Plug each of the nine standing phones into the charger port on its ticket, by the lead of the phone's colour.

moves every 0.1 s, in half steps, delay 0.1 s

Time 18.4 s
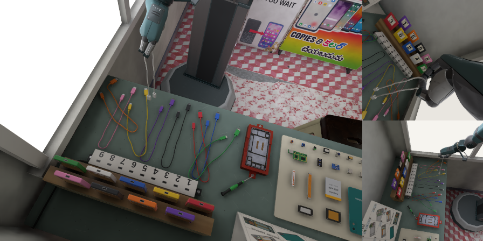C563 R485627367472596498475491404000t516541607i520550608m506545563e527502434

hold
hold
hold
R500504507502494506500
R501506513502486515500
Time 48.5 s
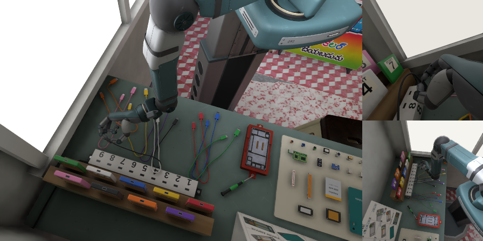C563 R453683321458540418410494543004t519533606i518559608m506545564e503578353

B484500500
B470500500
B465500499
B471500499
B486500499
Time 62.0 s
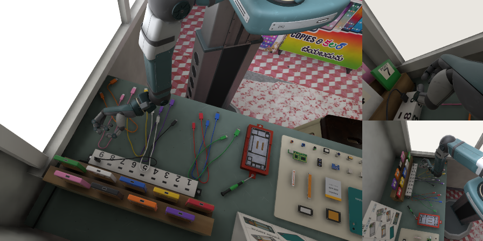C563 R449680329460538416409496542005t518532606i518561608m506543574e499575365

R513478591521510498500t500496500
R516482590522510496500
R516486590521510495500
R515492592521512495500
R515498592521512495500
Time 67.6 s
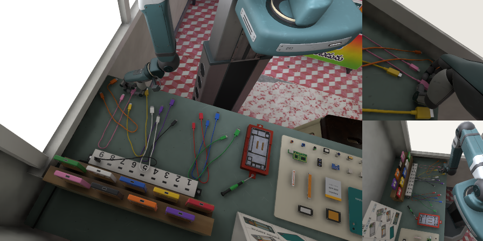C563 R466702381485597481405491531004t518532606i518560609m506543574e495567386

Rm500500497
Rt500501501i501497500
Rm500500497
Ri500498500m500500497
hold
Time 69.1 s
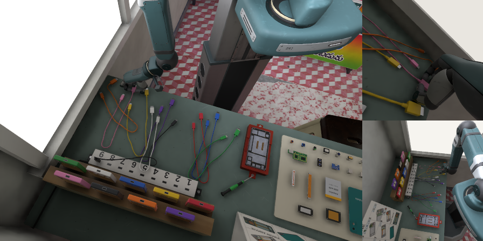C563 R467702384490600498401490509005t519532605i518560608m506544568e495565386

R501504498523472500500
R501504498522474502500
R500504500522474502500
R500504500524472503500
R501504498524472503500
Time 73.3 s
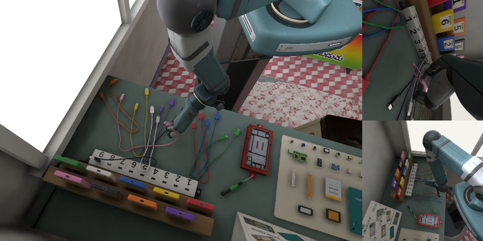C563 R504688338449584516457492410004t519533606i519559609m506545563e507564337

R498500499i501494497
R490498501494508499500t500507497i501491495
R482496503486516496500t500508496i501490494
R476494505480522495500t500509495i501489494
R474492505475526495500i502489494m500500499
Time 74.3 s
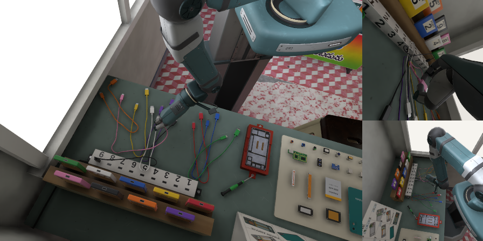C563 R493686340459591502428469438004t519533606i518559609m506545563e503563345

R470494508472526497500
R472494509472524497500
R471492506470524496500
R471492506470524496500
R471494506469522498500
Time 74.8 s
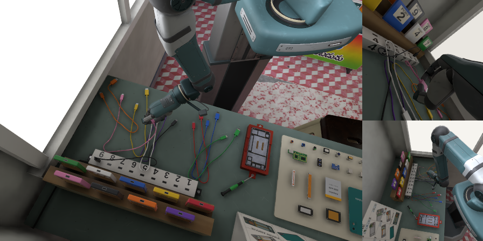C563 R486684340461591488416460463004t519533606i518559609m506545563e501564351

R470496503469522498500
R470496503469520498500
R471496502468520499500
R472496500466520498500
R473496498466518498500
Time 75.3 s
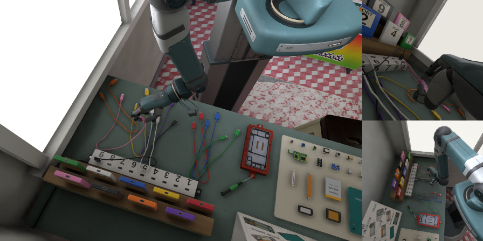C563 R477683340459585466411455496004t519533606i518559609m506545563e499567354

R475498495466516498500
R474498489464514497500
R477498484464512497500
R477500480464510497500
R479504476464510497500
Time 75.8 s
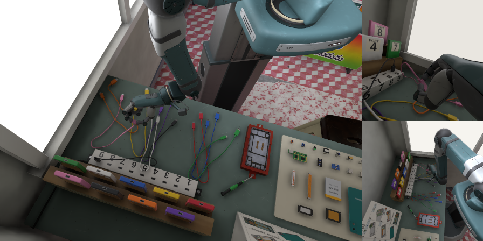C563 R471682336456573448411459519004t519533606i518559609m506545563e499572354

R481504470463508496500
R484504465463506496500
R484504460463504496500
R485506459461502495500
R485506459461502495500
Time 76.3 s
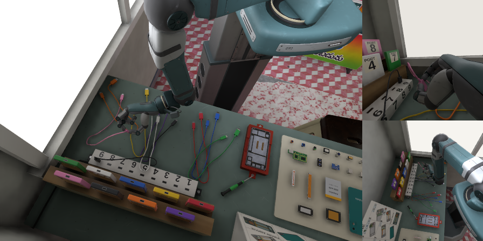C563 R466682327455552428411473537004t519533606i518559609m506545563e501579350

R485508459464500495500
R488506465471500494500
R492504474480500495500
R495500488489500498500
R499500497
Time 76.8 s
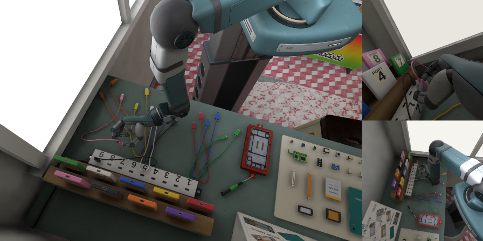C563 R463683317456533416410488542004t519533606i518559609m506545563e504584346

R500500500500500500500
hold
hold
hold
R493504489500498500500
R484508479499498502500
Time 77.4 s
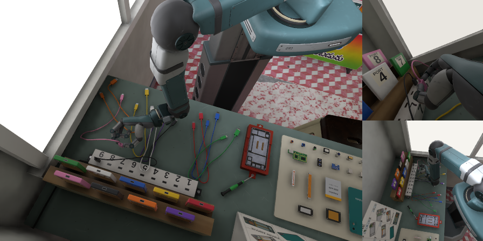C563 R462683315457532416410488542004t519533606i518559609m506545563e504584346

R476510470499496502500
R473510463499496502500
R472510460499496502500
R474508461499496502500t500512494i503487494
R480502467500496500500t501513493i503485491
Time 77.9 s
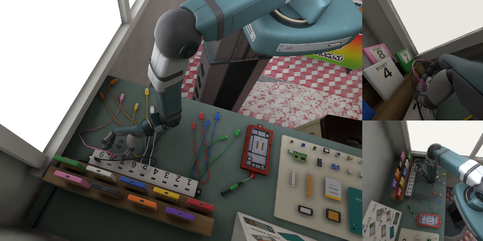C563 R455686305460531414409487538004t518533606i520559609m506545563e506588343

R488500477i502485492
R494500487500498500500t501509496i500489494
hold
hold
Rt500510495i499489493
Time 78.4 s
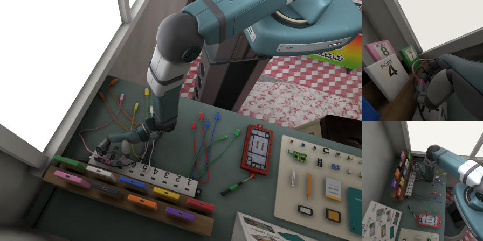C563 R454686303461531413408487537004t518533606i521558609m506545563e507588342

hold
hold
hold
hold
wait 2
R504490509500502500500
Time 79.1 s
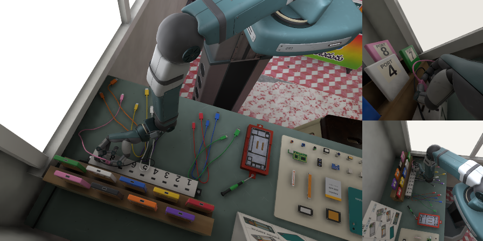C563 R454686303461531413408487537004t518533607i518559609m506545563e507588342

R511482521
R520484533500504500500
R528492540498506499500
R530494543498506499500
R530494543498506499500
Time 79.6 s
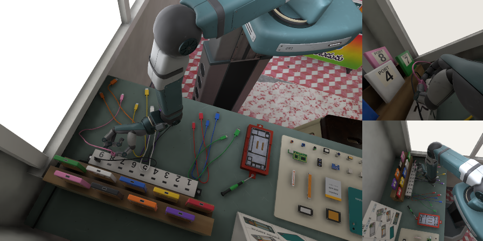C563 R460683313457531415410488541004t518533607i518559609m506545563e505585344

R525496536
R517498526498504499500t501510495
R508500514
R502500504
hold
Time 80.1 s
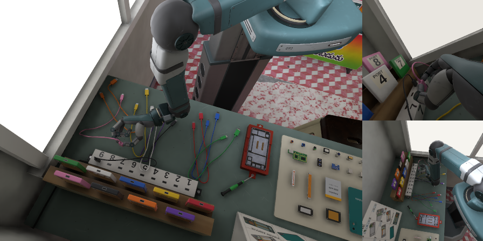C563 R463682318455530416411489543004t518533607i518559609m506545563e503585346

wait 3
B499500500
B491500500
B477500500
R500498504500500500500 B467500502
B469500503
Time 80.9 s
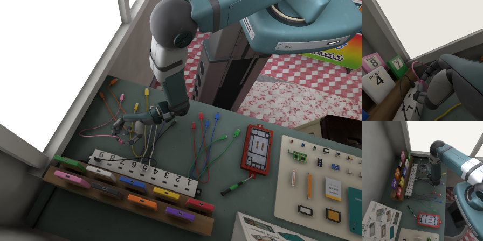C563 R462682324455530416411489544004t518533607i518559609m506545563e502585355

B482500503
hold
hold
hold
hold
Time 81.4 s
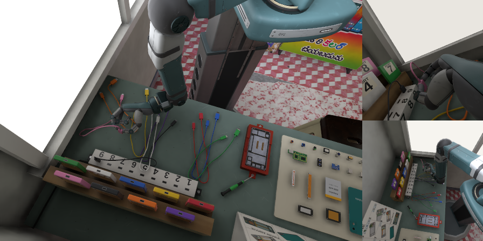C563 R461682329456531416410488543004t518533607i518559609m506545563e501585358

hold
hold
hold
hold
hold
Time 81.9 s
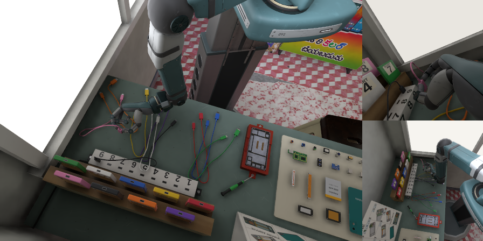C563 R461682330455530416411489543004t518533607i518559609m506545563e501585359

hold
hold
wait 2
R496502484500498500500
R493506465500494500500
R489508452500492500500
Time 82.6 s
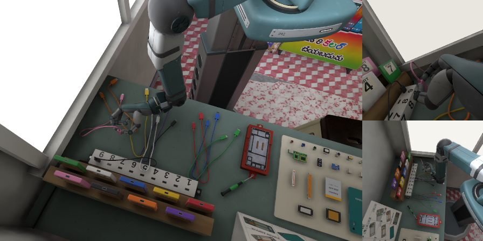C563 R460683327457530415410489541004t518533607i518559609m506545563e502585357

R487510443500490500500
R486510441500490500500
R486510441500490500500t501511494i503487493
R485508440500492500500t501513493i503485491
R483506443500492500500t501515492i502484490
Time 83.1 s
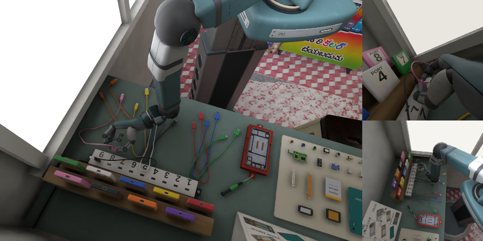C563 R457685311465530411406488533004t518533606i521558609m506545563e506588351

R483502455t502517490i501482488
R483500469503496499500t502519489i502481487
R491500483
R499500495500500500500t502515492i503484490m500500499
Rt501511495i502488493
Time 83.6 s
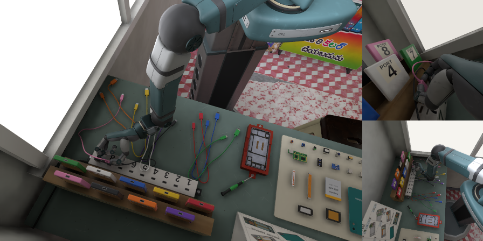C563 R454686303468531410405488530004t517533607i518559609m506545562e508589349

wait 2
Rm500500501
hold
R500500500500500500500
R501502498
R501504498
R501506498
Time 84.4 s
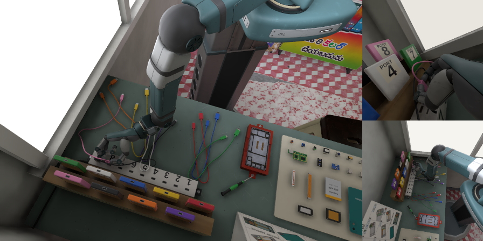C563 R454686303468530410405488530004t517533607i518559609m506545563e508589349

R500506500
R500506500
R500506500
R502506501
R502508501t502513494i503486492
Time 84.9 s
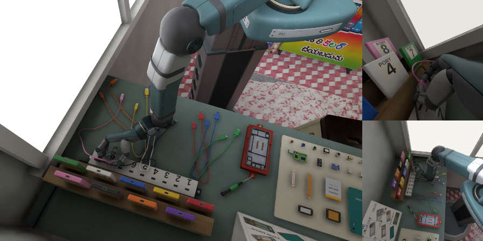C563 R454688303468530410405488530004t517533607i518559609m506545563e508591349

R500508500t502515492i504484490
R500508500t502517491i504483489
R502510501t501519489i504481487
Rt502521487i505480485
Rt502522487i505479485
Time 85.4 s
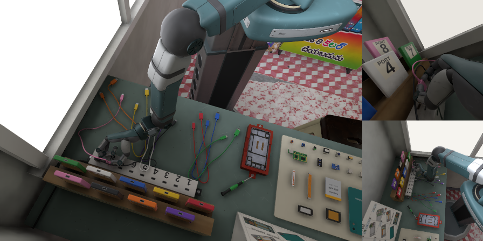C563 R454688303467530410405488530004t518533607i518558609m506545563e508592349

hold
hold
hold
hold
hold
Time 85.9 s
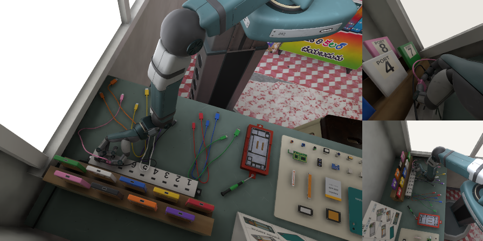C563 R454689304467530410406488530004t519533607i518558609m506545563e508592349

hold
hold
R501500498t502521487
R500498500t501516491i504485490m500499503
Rt500506497i501496496m500499506
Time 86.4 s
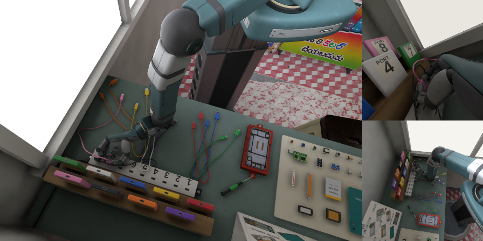C563 R454689304467530411405488530004t519533607i518558609m506545563e508591349

Rt499500499i500503498m500499510
Rt499499499i500504498
R500498500m500500505
R500498500t499498500i499504500m500500502
R501494498499500495500t499498500i499502500
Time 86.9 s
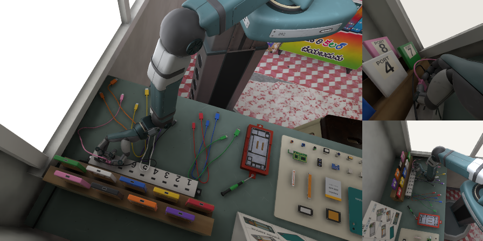C563 R454688304467530410405488531006t518532606i518562607m506544573e508591349

R501488498496502488500t500499500i500501500m500500501
R501484498495502485500
R501486498497502486500
R501490498498502492500
hold
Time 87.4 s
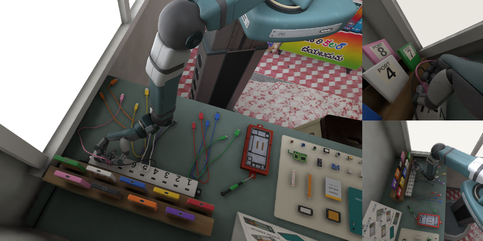C563 R454685303469531410405499532008t517530606i518564607m506544574e507585348

R500500500
R498500499500500500500t500505500i500495500
R500500500
hold
Ri500495500
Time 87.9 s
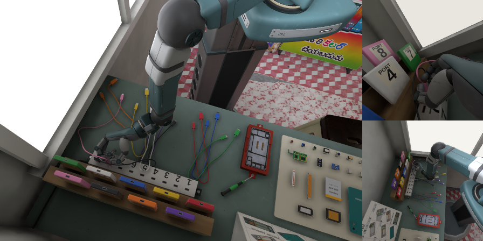C563 R454685303469531410405500532002t517535606i518560608m506544574e507585348

Rt500501500
Rt500501500i500495500
Rt500502500i500495500
Rt500503500i500495500
Rt500503500i501495499
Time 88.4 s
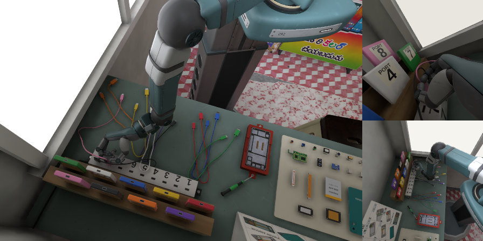C563 R454685303469531410405500532000t517537606i519553608m506544574e507585348

Rt500499500i500499500
Rt501505497i502493496m500500499
Rt502511493i503488492m500500497
Rt502516491i503484489
R498500499t502516491m500500497
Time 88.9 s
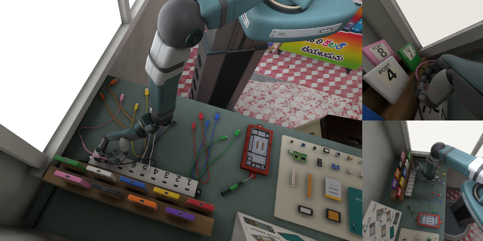C563 R454685303469531410405500532000t517538606i519551608m507544572e507585348

R497502498m500500497
R497506498t502514492i503487490m500500497
R497508498t502512494i503488492m500500497
R498512499m500500497
R500514500501500498500t501509495i502491494m500500497
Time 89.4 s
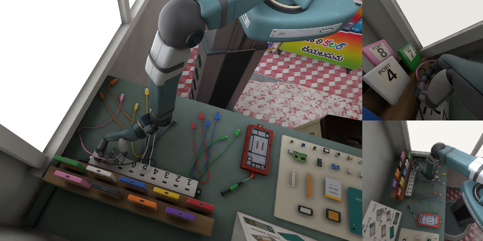C563 R453685303469530410405499532000t517538606i519551608m507544567e507585348

R502516501t501506497i501494496m500501498
R502518501t501504498i501496497m500500501
R503520502i501495497m500500502
R503520502t500505498
hold
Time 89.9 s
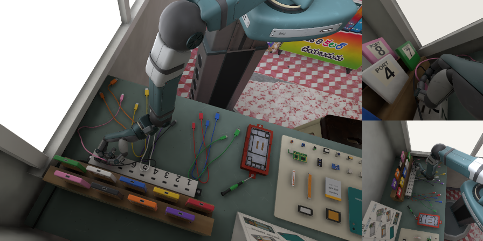C563 R453687303469530410405499532000t520538605i519552608m507544567e507587348

Rt498506498i501493496m500500501
hold
Rt499507497i502492495
hold
R503508502t498505498i501496496m500500501
R503500502t498499500i500503499m500500502
Rt498495501i499508500m499501504
R502500501i499508500
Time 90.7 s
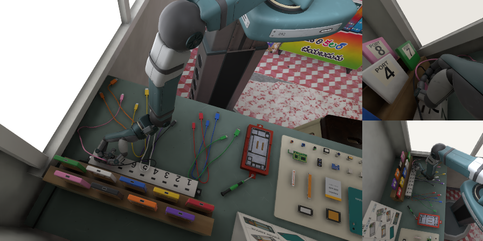C563 R453687303469531410405500532000t519538605i519554608m507544570e507586348

Rt499495501m500500502
Rt499497501i499504500m500500502
R501500503t499499500
R508494526500504500500m500499501
R518488552502506501500m500499501
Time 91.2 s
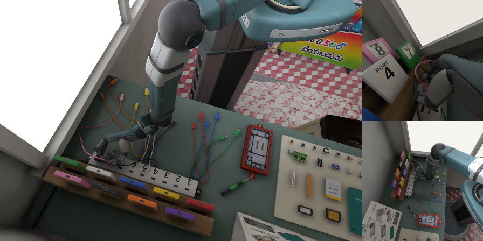C563 R454687304469531410405500533006t517533606i518562607m506544573e507585349

R525480575507508500500i500499500
R528474589510510499500
R528472594514512499500
R529472596514512499500t500494500i499506500
R529474596515512498500t500490501i499511500
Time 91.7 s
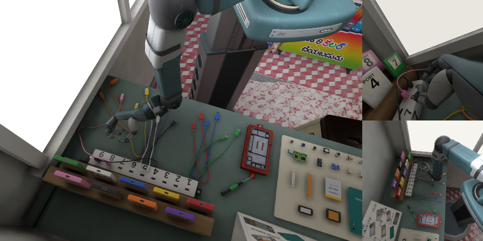C563 R460681326461539417409497541005t517532606i518562608m506543574e501575357

R529476596517514499500t500491502
R528480598517514499500t499494501
R528486598516514496500t500497499
R529492596515516495500
R528496598515516495500
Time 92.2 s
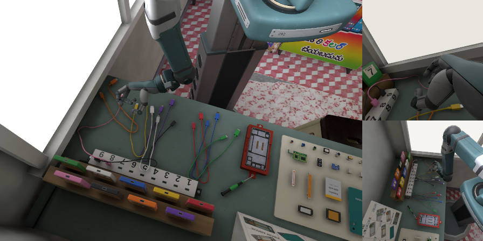C563 R468676353453552429415493552021t517522607i517572608m506543574e495568372

R529502599516518493500
R529504599516518493500
R529508599516520493500
R527508595514520492500
R523508579511516493500
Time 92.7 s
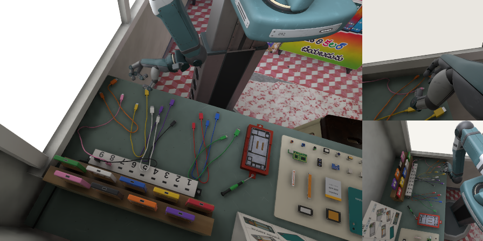C563 R475677379446564446424490564021t517521606i517572608m506543574e492567391

R516506556508512495500
R509504531504506498500
hold
hold
R499500502500500500500
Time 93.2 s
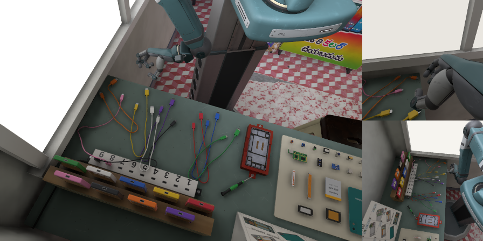C563 R478678390444569453429489569021t517521606i517572608m506543574e492568398

hold
hold
B500500502
B500500509
B500500519
B500500529
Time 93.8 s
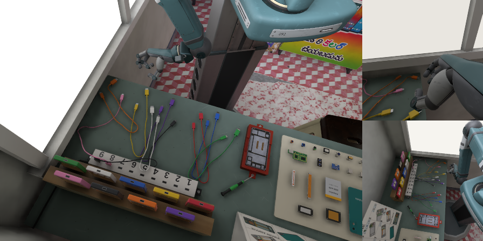C563 R479678387445569452427489567021t517521606i517572608m506543574e493568396

R501500498 B500500537
B500500545
B500500553
B500500561
B500500567
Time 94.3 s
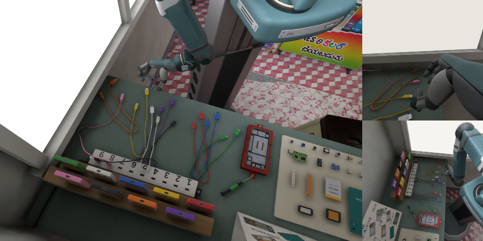C563 R484678371455568443416489553021t517521606i517572608m506543574e496568382

B500500572
R501500499 B500500576
B500500579
B500500581
B500500583
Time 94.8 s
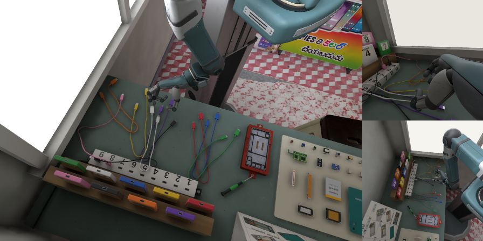C563 R499678346473568432404489527021t517521606i517572608m506543574e507568360

B500500583
B500500581
B500500578
B500500575
B500500570
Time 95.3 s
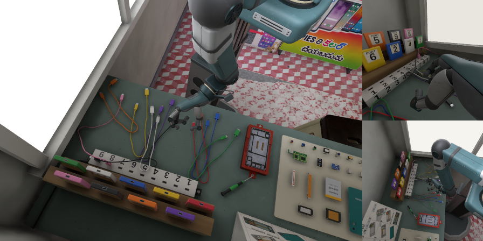C563 R523678325496568427401489495021t517521606i517572608m506543574e524568343

B500500565
B500500557
B500500550
B500500541
R498500500 B500500533
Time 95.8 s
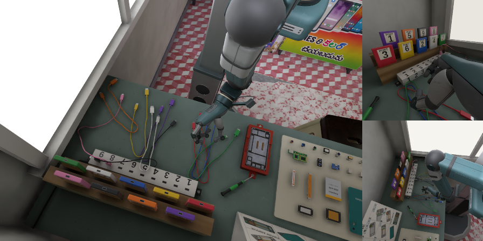C563 R539678317509568428403489477021t517521606i517572608m506543574e539568334

B500500524
B500500515
B500500505
B503500494
B507500483
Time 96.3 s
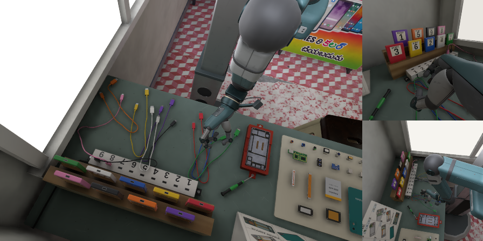C563 R542678316511568428404489474021t517521606i517572608m506543574e543568332

B512500472
R500500500 B516499462
B520499452
B524499444
B528498437
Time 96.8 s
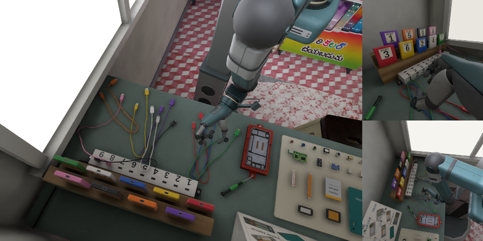C563 R537678318501569427401489488021t517521606i517572608m506543574e540568334

R500500500 B530498430
B532498426
R498500500500500500500 B534498424
B535497420
B535497419
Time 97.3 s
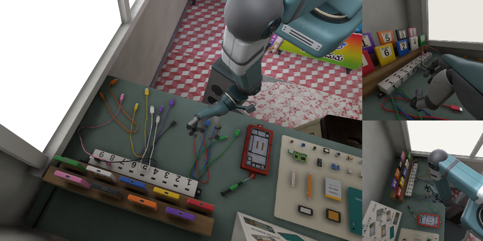C563 R529678324480569430402488516021t517521606i517572608m506543574e536568339

B534497422
B533498426
B531498430
B529498434
B527498439
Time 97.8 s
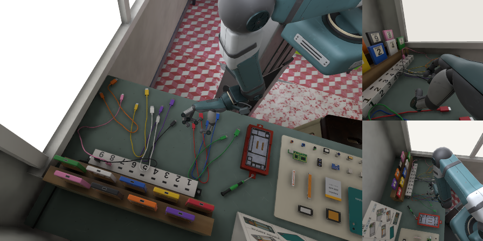C563 R523678332462569438410488543021t517521606i517572608m506543574e534568345

R500500500 B523499449
B519499458
B514499466
B510499476
R500500500 B505499488
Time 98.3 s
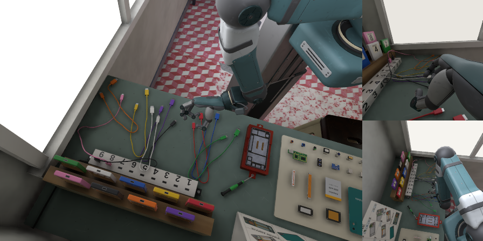C563 R521678337453569444418488555021t517521606i517572608m506543574e533568347

R501500498
hold
hold
hold
hold
